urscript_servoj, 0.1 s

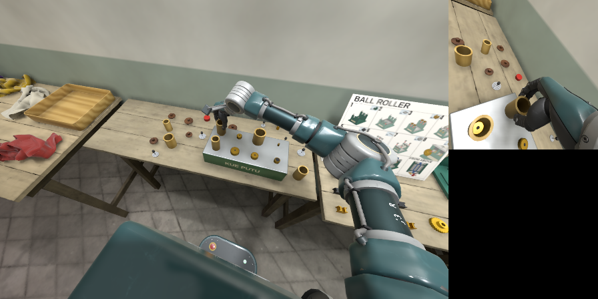R joints 76 7 -84 84 56 -61 35, 550 207 147, -1 2 -100, 70 72 1, 36, tips 15 21 124, 24 72 126, 6 71 125, -10 42 56, -22 41 51. Torso joints 708. Base. Camera 122 25 618, 53 21 -82, 36 -93 0
servoj([1.3287, 0.1236, -1.4575, 1.4738, 0.9784, -1.0637, 0.6153])
rq_move(161)
set_thumb([0.015, 0.021, 0.124])
set_index([0.024, 0.072, 0.126])
set_middle([0.006, 0.071, 0.125])
set_ring([-0.010, 0.042, 0.056])
set_little([-0.022, 0.041, 0.051])
set_torso([0.708])
set_base([0.000, 0.000, 0.0000])

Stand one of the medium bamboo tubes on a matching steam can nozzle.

servoj([1.3113, 0.1222, -1.4656, 1.4651, 0.9625, -1.0487, 0.6148])
rq_move(197)
set_thumb([0.015, 0.022, 0.124])
set_index([0.024, 0.071, 0.126])
set_middle([0.006, 0.070, 0.125])
set_ring([-0.011, 0.042, 0.056])
set_little([-0.021, 0.041, 0.052])
